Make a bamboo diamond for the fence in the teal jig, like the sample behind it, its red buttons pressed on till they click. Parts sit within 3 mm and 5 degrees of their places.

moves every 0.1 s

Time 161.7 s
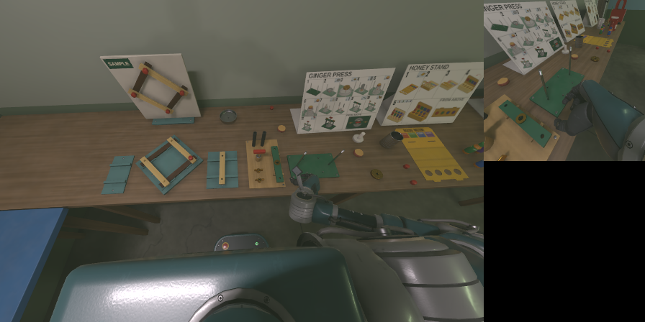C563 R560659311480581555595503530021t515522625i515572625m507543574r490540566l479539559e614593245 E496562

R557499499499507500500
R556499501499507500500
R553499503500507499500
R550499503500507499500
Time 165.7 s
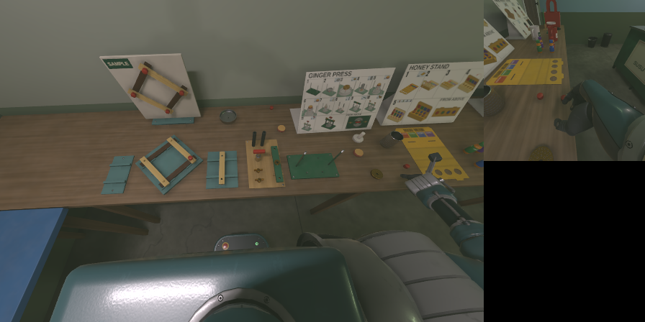C563 R681666316515582556597500474021t515522625i515572625m507543574r490540566l479539559e617586230 E496562

R520500478500512500500
R518500481500511500500e499502505
R513499486500508500500
R509498490500506499500
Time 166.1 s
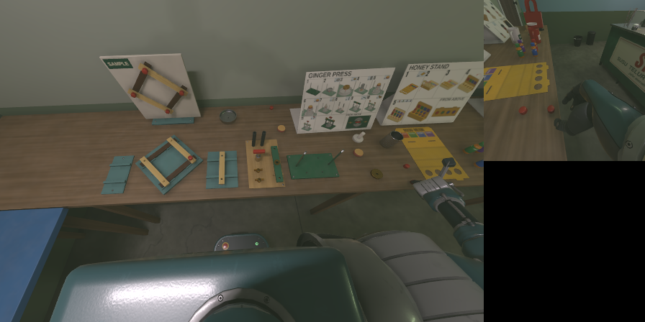C563 R690667308523582553591501460021t515522625i515572625m507543574r490540566l479539559e617587231 E496562

hold
R500498497
hold
hold
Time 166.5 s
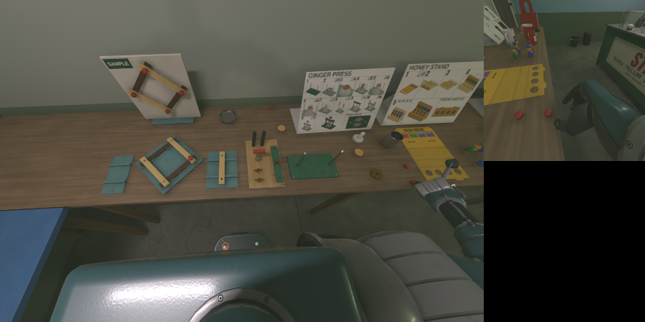C563 R692667306525582552590500456021t515522625i515572625m507543574r490540566l479539559e617587231 E496562

hold
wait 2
R503504505
R507509510
R511514516500501501500
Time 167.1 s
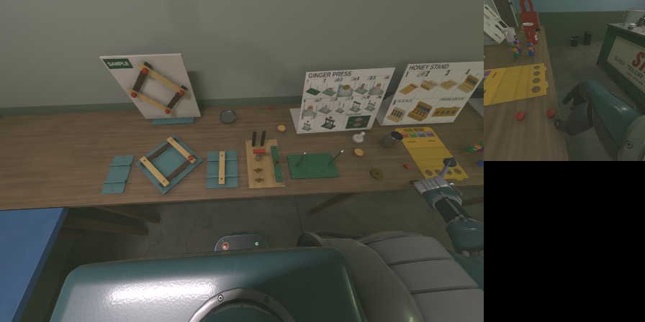C563 R694669308525582552590500456021t515522625i515572625m507543574r490540566l479539559e616590235 E496562

R513516518
R510519516499500500500
R506520510
R501517504
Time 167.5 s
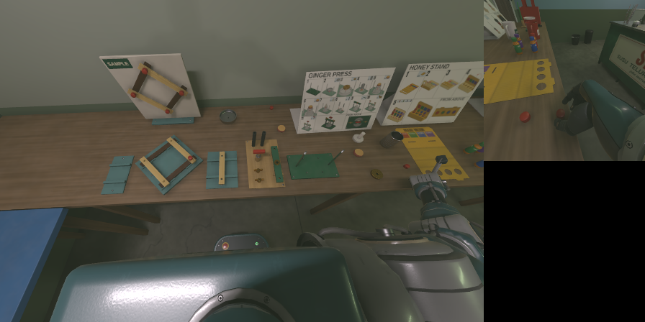C563 R699678315525582551590500456021t515522625i515572625m507543574r490540566l479539559e609598251 E496562

R498511500
R497505497
hold
Rt499500499
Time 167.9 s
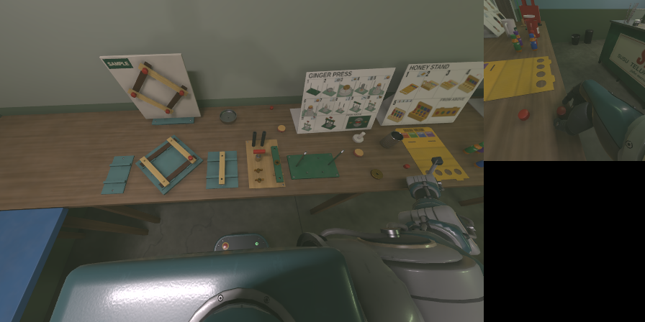C563 R699680315525582551590500456021t517521625i515572625m507543574r490540566l479539559e607600256 E496562

hold
Rt498504499i500499500
Ri500496500
hold
Rt499504500i500496500
Ri500496500
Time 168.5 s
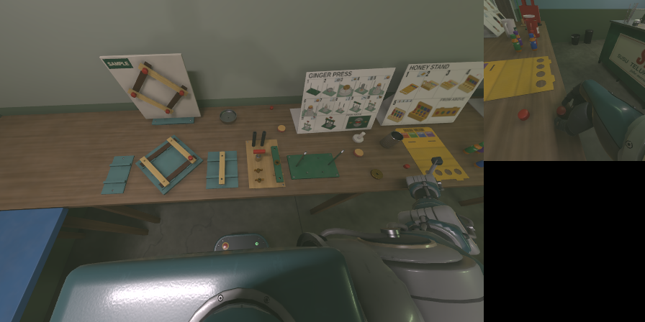C563 R699680315525582551590500456017t516524624i515568625m507543574r490540566l479539559e607600256 E496562

Rt499503500
Rt499504500i500496500
Ri500496500
Rt499504500i500496500
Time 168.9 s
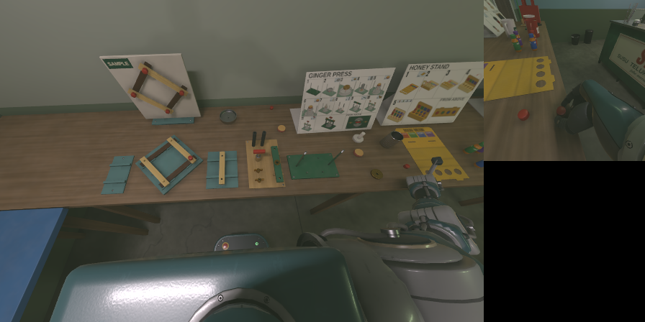C563 R699680315525582551590500456012t517527624i516564625m507543574r490540566l479539559e607600256 E496562

Rt498504500i500496500
Rt498505500i500495500
Rt499502499i500498499
Rt499506498i501495498m500500499r500500499l500501499
Rt499508498i501494498m500500497r500500497l501500497
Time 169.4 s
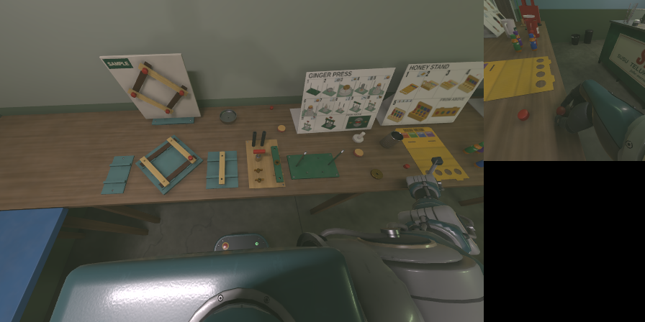C563 R699680315525582551590500456010t517528625i515562625m507543574r490540566l479539559e607600256 E496562

Rl501501497
Rm500500497r500500497
Ri501494498m500500497r500500497l501500498
Rm500500497l500500498
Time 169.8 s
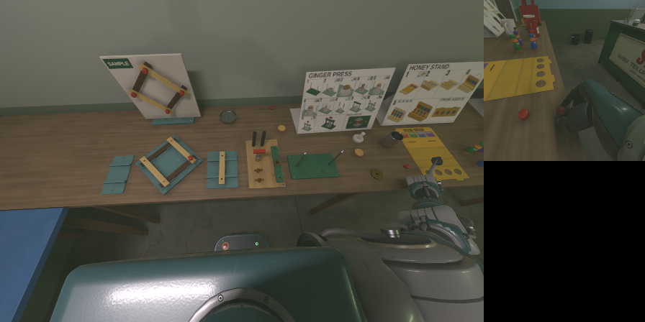C563 R699680315525582551590500456008t517529625i516562625m507543570r490540562l479539556e607600256 E496562

Rm500500497r500500497l500500498
hold
Rm500500497r500501498l500501498
hold
R498497497
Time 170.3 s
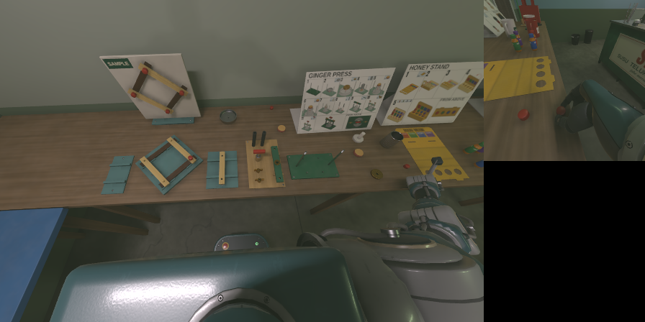C563 R699680315525582551590500456008t517529625i516561625m507543565r490541559l479540553e607600256 E496562

R498487497m500501499r500501499l500501499
R498474498t499506498i500495499
R493461499501498500500m500501500l500501500
R485457499501496500500t501504499i500496499m499500502r500500501l500500501e523467461
